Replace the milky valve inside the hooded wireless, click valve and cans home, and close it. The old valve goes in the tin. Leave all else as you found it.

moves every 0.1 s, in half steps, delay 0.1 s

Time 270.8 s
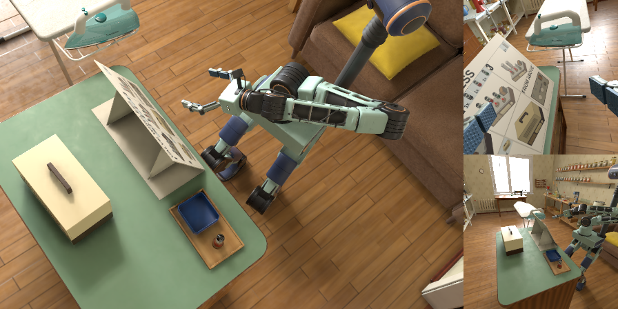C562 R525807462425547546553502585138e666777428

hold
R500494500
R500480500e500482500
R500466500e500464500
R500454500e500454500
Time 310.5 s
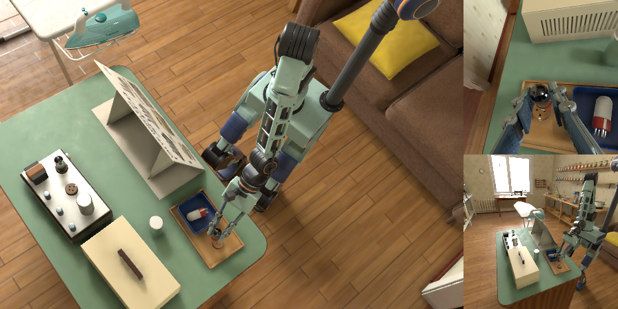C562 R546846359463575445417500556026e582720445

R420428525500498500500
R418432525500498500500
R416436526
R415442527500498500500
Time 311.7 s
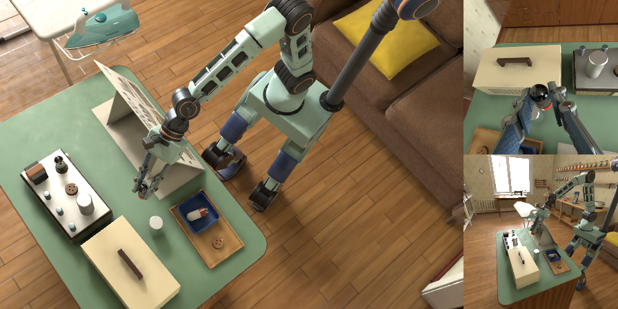C562 R487810377466575444415500552026e574717463

R394500530499498502500
R398512527
R398524527
R401538524497500501500
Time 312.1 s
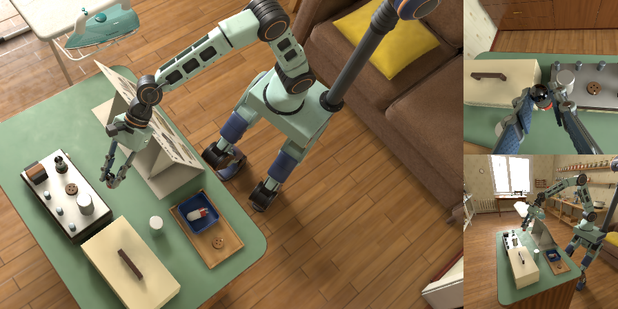C562 R465811384467575443414500550026e560724462

R408548523497498501500
R414562520499498502500e422566505
R423570518e429566505
R438572513499500502500e440562503
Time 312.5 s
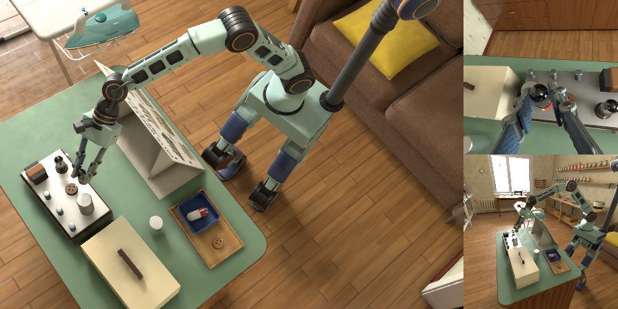C562 R444821389468575442413501549026e542737461

R453572509
R472558504499500502500
R492538499
R500520500
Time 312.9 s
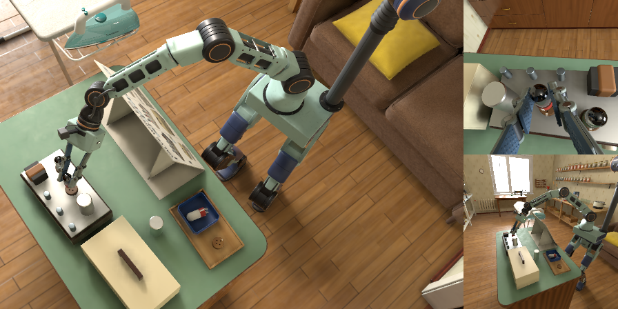C562 R433836391468575442412501548026e532749461

hold
hold
hold
R502506501
R504512502500498500500
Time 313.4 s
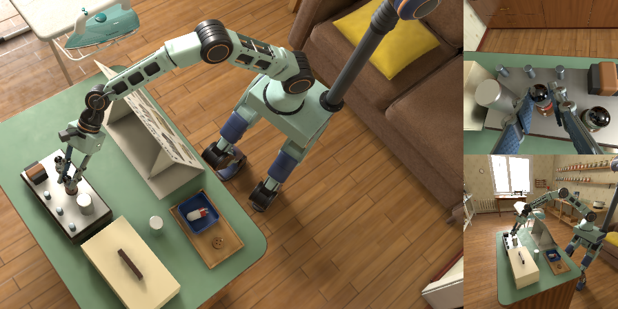C562 R433839391468575442413500548026e531750461

R502516501
R500516500
R501514498
R500514500
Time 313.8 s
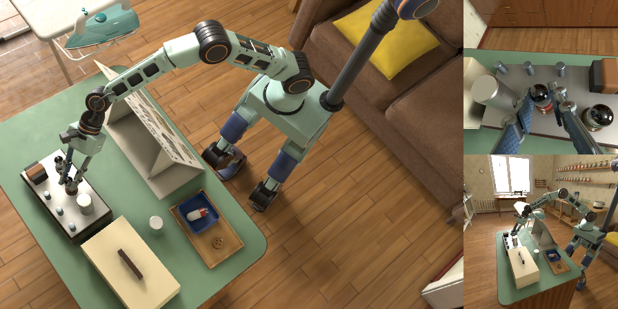C562 R434842391468575441412500548026e530752462

hold
hold
hold
R500516500
R500522500
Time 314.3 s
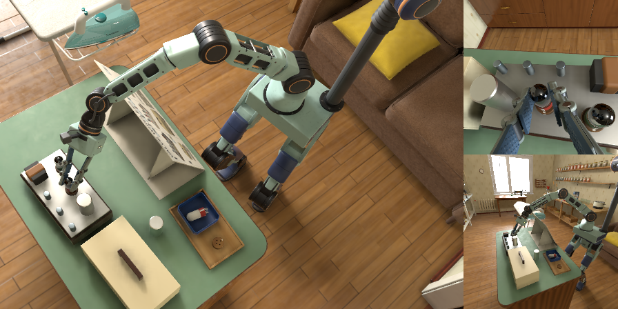C562 R434843392468574441412500548026e530752462

R500522500
R500526500
R500528500
R500530500
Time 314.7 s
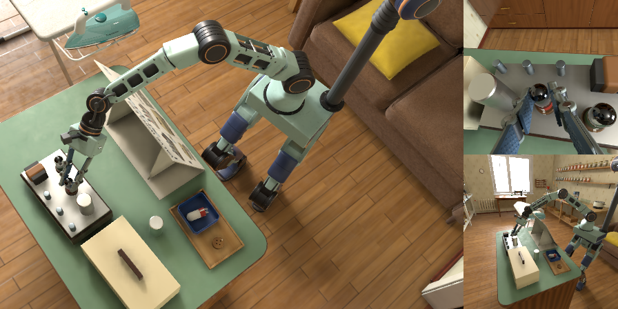C562 R434843391468574441412500548026e529753462

R500530500
hold
hold
R500516500
R500508500
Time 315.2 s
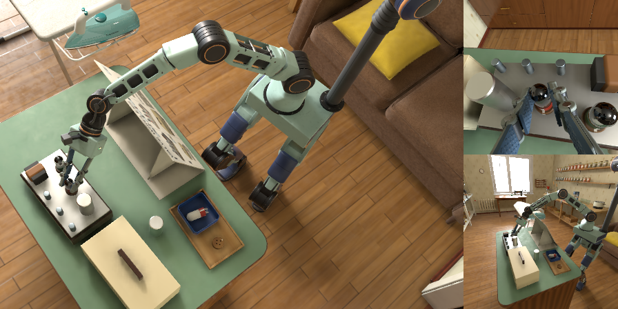C562 R434845391468574441412500548026e529753462

R502502501
R502498501
R502496501
hold
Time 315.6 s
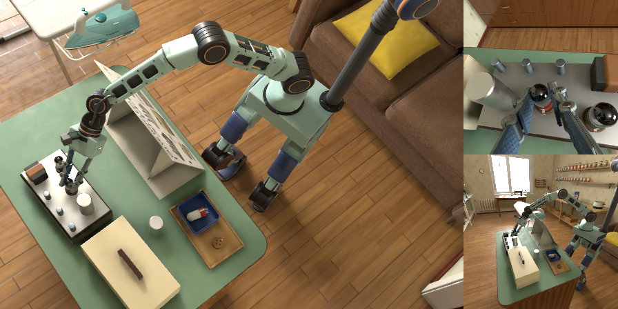C562 R434845391468574441412500548026e529753462

hold
R502496501501500498518
hold
R502496501500500500500
hold
